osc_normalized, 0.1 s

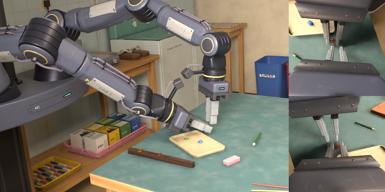R 651 120 795, 58 63 -52, 73 -68 0, 20. L 658 148 812, -7 -7 -100, -73 69 0, 18. Camera 1136 -944 1254, -52 80 -29, 85 52 -8

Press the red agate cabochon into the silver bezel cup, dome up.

[0.000, 0.000, 0.000, 0.000, 0.000, 0.000, 0.57, 0.005, 0.017, 0.070, 0.000, 0.000, 0.000, 0.68]
